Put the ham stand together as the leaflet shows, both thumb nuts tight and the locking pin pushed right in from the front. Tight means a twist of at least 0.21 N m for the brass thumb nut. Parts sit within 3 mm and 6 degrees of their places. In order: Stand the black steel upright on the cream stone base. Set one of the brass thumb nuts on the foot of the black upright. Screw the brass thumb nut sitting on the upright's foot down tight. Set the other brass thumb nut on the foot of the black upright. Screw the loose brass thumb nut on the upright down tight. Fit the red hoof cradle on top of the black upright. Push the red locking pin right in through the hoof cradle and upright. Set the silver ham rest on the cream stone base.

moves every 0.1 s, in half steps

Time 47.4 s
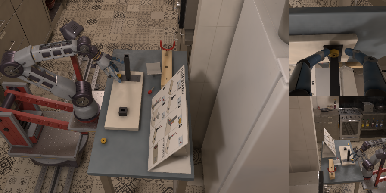C550 R464766521563578497508497600034t518474647i518525647m482574647r482426646e333729506

hold
R501500497
hold
hold
R491498486494506501500
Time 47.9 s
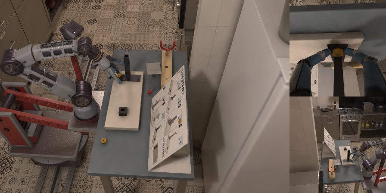C550 R465766519562578495510499600033t518476647i518525647m482574647r482426646e333728508

R491496471489510501500
R517496470489508501500
R548500484496504502500
R547502520509494500500
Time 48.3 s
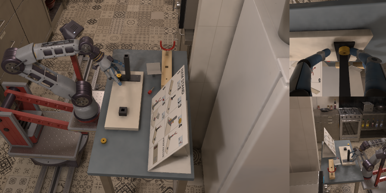C550 R466765515561578488514504599044t518476647i518536648m482574647r482426646e336725510

R519502553519484498500
R473498555518484496500
R447498528
R451500481494508501500
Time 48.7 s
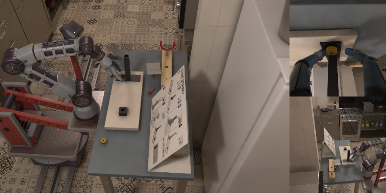C550 R467765523563578500506495600042t517467648i518525647m482574647r482426646e333728507

R483502446481518502500
R529502444481516502500
R555500471
R550500516506494499500
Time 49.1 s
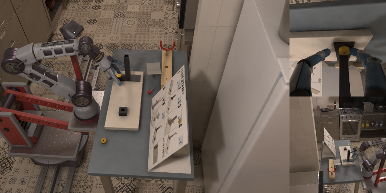C550 R467765515562578488514504599044t518475647i518535648m482574647r482426646e336725510

R518502551519484498500
R470498554519484498500
R446498530
R452500483494506501500
